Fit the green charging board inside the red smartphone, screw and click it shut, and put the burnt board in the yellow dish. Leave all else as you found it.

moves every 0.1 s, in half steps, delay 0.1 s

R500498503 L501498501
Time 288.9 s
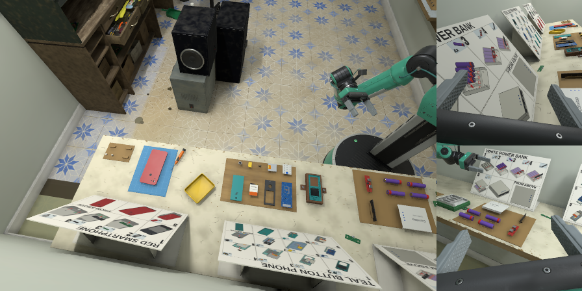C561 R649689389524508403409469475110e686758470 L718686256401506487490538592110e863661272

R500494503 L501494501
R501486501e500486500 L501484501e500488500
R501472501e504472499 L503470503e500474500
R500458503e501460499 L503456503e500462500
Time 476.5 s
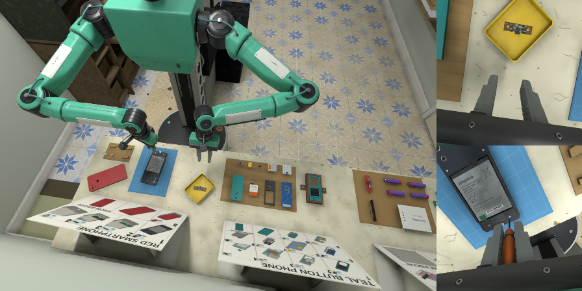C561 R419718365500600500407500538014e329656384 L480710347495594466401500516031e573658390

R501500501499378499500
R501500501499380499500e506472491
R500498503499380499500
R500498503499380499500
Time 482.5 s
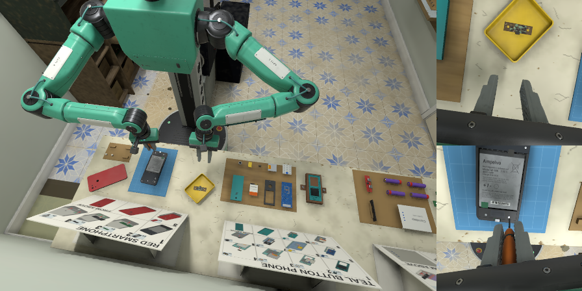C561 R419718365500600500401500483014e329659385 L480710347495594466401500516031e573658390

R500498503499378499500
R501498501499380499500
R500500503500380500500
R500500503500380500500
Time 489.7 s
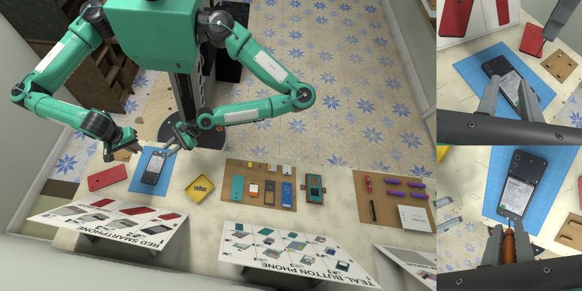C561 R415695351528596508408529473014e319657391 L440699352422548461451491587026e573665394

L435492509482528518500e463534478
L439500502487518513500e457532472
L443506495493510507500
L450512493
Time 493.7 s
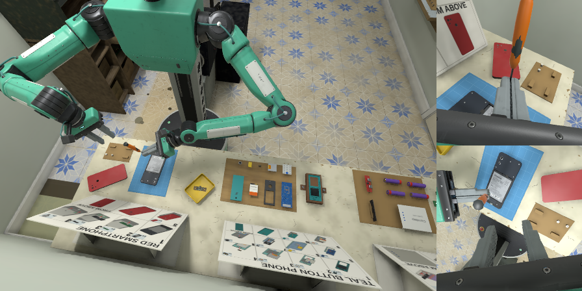C561 R391673351530596500413527458046e304645401 L417702351411538473470499596000e557677384

R384530526476474496500 L535542481518486442500e474438446
R384530526475474497500 L541544481515490436500e463438444
R384530526475474497500 L538536487501508439500e462440448
R384530526475472497500 L534524491487530445500e462438454
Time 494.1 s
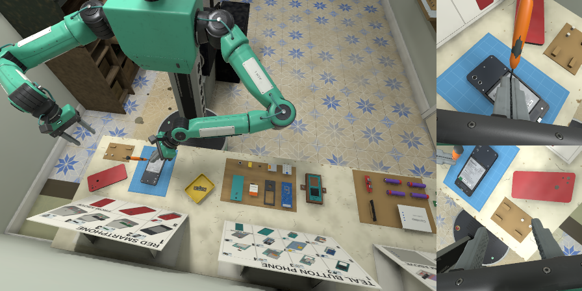C561 R362680357534593487426518436059e284648432 L426712346440576474466505594000e551662372

R386530525476472496500 L527516496476552451500e466440461
R387530526476474496500 L523510500469570455500e469440466
R390528526475474497500 L521508501470580459500e474442472
R395526523477476497500 L521506501473582462500e473448476
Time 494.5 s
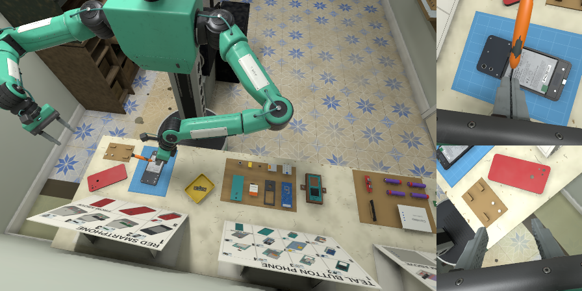C561 R337687362540589478441507420059e276644458 L431715346458589481517529594000e545650365

R421520517483482497500 L523506503477584463500e469450478
R451512510489488500500 L523506503479584465500e472454480
R477506506 L521506501483586466500e470460482
R494500503499498501500 L521506501487588468500e465462482
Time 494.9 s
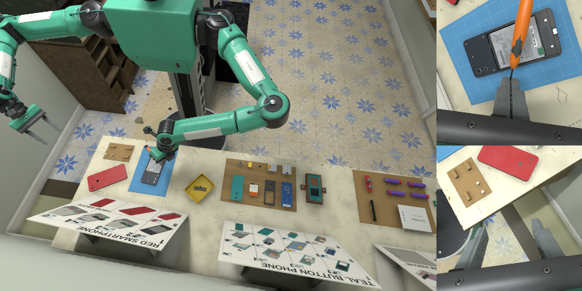C561 R325690365543587475449500414059e275640467 L434716346471595487569530566000e541642362

R503498503 L523504503491590469500
L523504503494590472500
L521504501497590475500
L520506503501588476500
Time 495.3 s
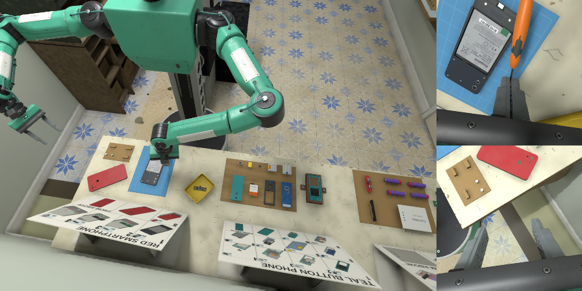C561 R325690365543587475449500414059e275640468 L439718346489599495599511498000e533634358

L517516503503574480500
L514530503503556486500e474502492
L511542503503532491500e476510493
L507548501501512496500e484524496
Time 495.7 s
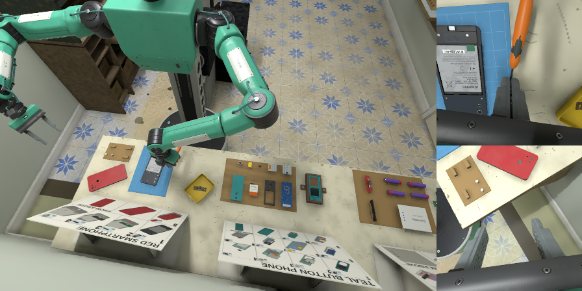C561 R325690365543587475449500414059e275640468 L442723346499600500591501459000e529633356

L503542503e486528497
L501528501
L501514501
L501506501
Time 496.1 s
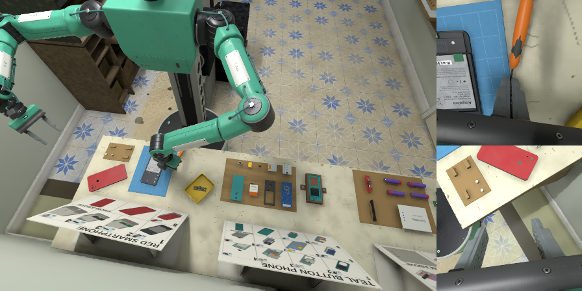C561 R325690365543587475449500414059e275640468 L442731346501600500590500457000e526637356

hold
L501502501
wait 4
R506496500
hold
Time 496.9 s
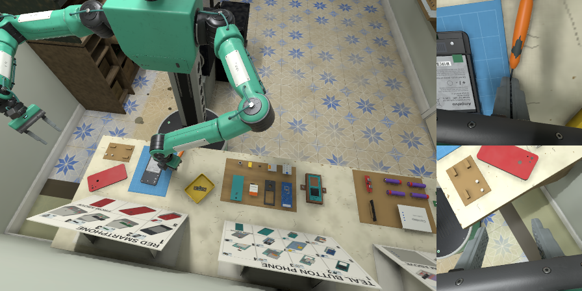C561 R325690365543587475449500414059e275640468 L442731347500600500590500457000e526638356

hold
hold
L501498501
hold
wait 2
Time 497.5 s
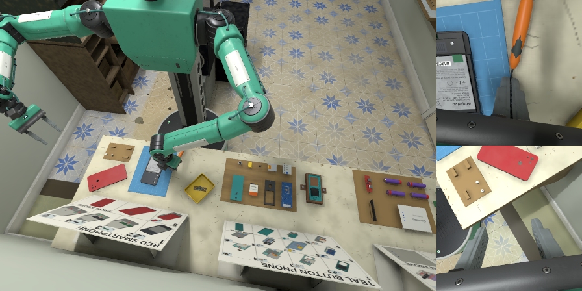C561 R325690365543587475449500414059e275640468 L442731346501600500590500457000e526638356

L501498501500500500516
hold
hold
hold
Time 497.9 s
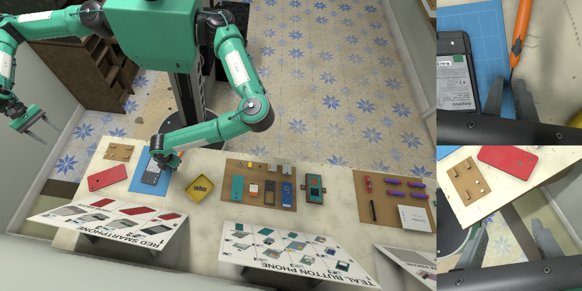C561 R325690365543587475449500414059e275640468 L442731346501600500590500457017e526638356

L501496501
L501490501
L503478500499500501500
L504458501499498501500
R507498501500502500500 L510442501500488503500
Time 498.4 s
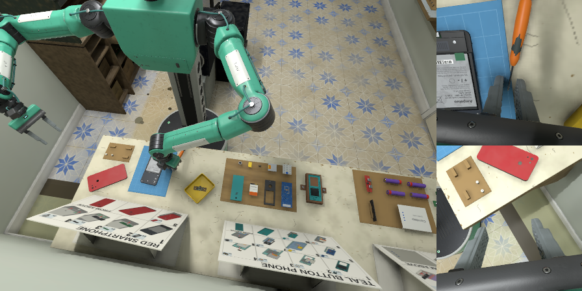C561 R325690365543587475449500414059e275640468 L442729346500600500590500457017e527637356

R516502501501506501500 L518436498500472506500
R534508500504510501500 L528438497500454511500
R561514498507520501500 L542446494501432516500
R586520498510528504532 L552454493503418520540e588488539
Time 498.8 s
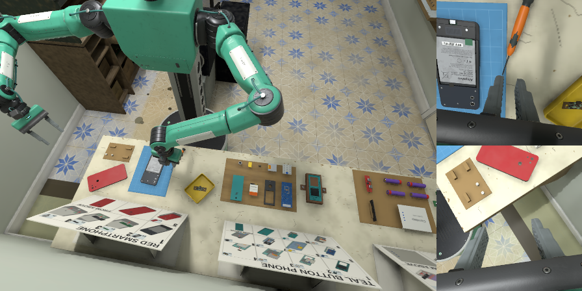C561 R330692364541587474444502417059e275642465 L446715346494600499598505481017e540630360

R603526498513534507500 L557460494506410523540e589490546
R613528497513538507500 L555460493510408524531
R615530495511542506500 L555460493514408525500
R615530495510542504500 L555460493517408525500
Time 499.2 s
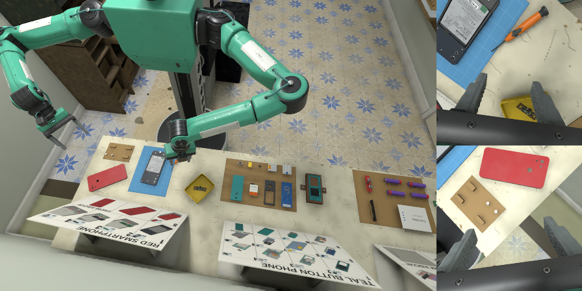C561 R349697364532591473427505432091e277648454 L456707344481598496590519538060e554629368

R615532498510542504500 L557460491521410524500
R615530498509544506500 L557460491524410527500e571502568
R616530497509544506500e573562378 L555460493528412528500e565498568
R616530497507544504500e587558381 L552460493530416527500
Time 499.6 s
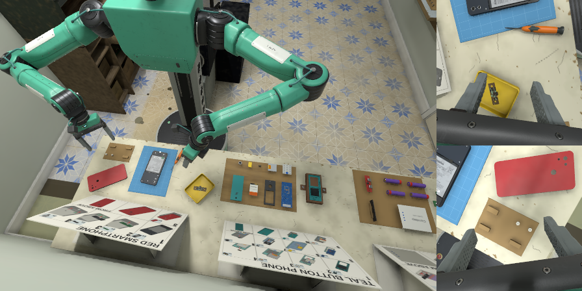C561 R373704363519594471409506458091e287661432 L468699342466594492542522588060e571630383

R615530495504544504500 L547464493528426525500
R613532497503542506500 L538472496524440521500
R613532497501542504500 L525480497517460514500
R609530495500542503500 L514488500511476508500
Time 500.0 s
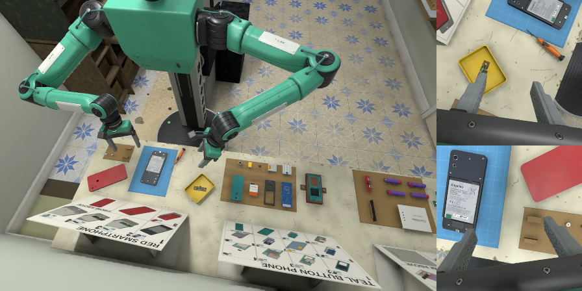C561 R398711361506595470401503489091e308673408 L478691341454588489486506599060e582630396

R596526497500538503500e613530434 L504494501
R579522500500530503500e589494439
R554514500499520501500e555472450
R530506501499512501500e530472467
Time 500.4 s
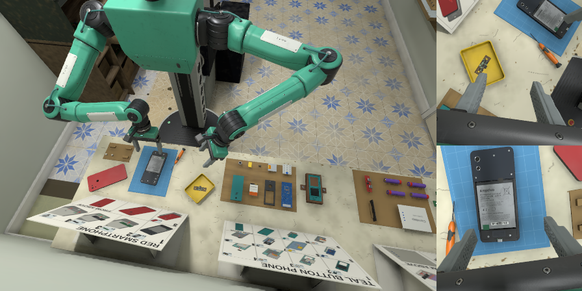C561 R421717360495595470402500518091e334677391 L481690340452587488475500597060e584631399

Re513484484
hold
R499500501
hold
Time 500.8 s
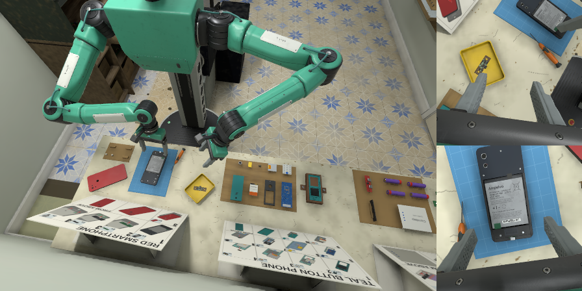C561 R423718360493595470402500522091e336675389 L481690340452587488476500597060e584631399

R496498501500502500500
R486498497500506500500
R469498489500514500500
R448500479500526500500
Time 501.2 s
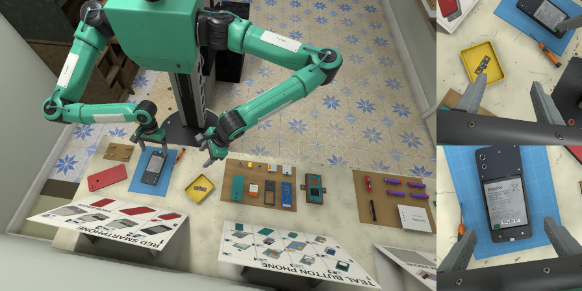C561 R422718360493595470403500523091e335675389 L481690340452587488476500597060e584631399

R426500469500536500500
R409500464500544500500
R398498458500550500500
R395498455500554500500
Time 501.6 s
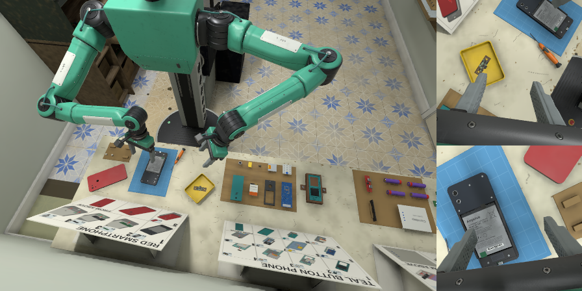C561 R408718353486595473411500546091e327675394 L481690340452587488476500597060e584631399

R395500455500554500500
R397500457500552500500
R401498458499550501500
R412498464499544501500
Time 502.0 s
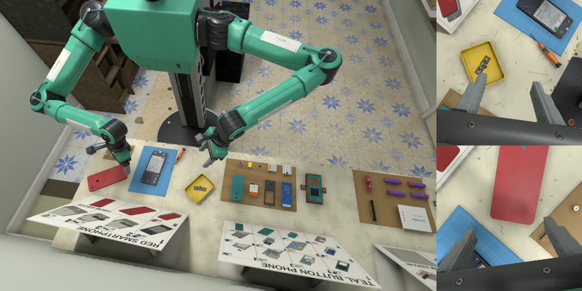C561 R386718343477595481436500577091e318674399 L481690340452587488476500597060e584631399

R429498472500534500500
R452498480500524500500
R473498490499514501500
R489498497
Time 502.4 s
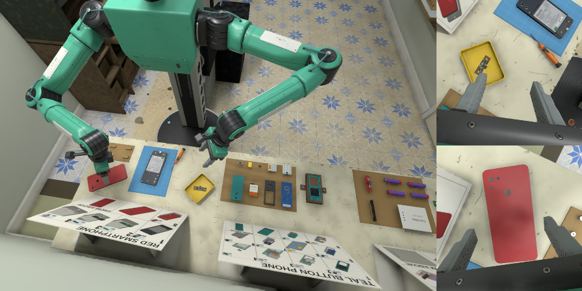C561 R370718337472595488459500591091e314673402 L480690340452587488476500597060e584631399

hold
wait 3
R499500501
R497500503
R497498503
